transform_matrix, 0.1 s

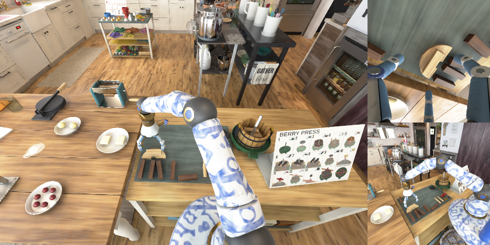R 506 332 92, -11 -1 -99, -99 -4 11, 114, tips 0 -65 147, 56 33 147, -56 33 147. Base. Camera 19 153 795, 68 1 -74, 2 -100 0
matrix: 0.039 -0.993 -0.113 0.506 -0.999 -0.038 -0.005 0.332 0.001 0.113 -0.994 0.092; gripper: 0.114; thumb: 0.000 -0.065 0.147; index: 0.056 0.033 0.147; middle: -0.056 0.033 0.147
base: 0.000 0.000 0.000

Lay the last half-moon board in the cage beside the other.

matrix: 0.038 -0.993 -0.112 0.509 -0.999 -0.038 -0.005 0.332 0.000 0.112 -0.994 0.059; index: 0.056 0.032 0.147; middle: -0.057 0.033 0.147
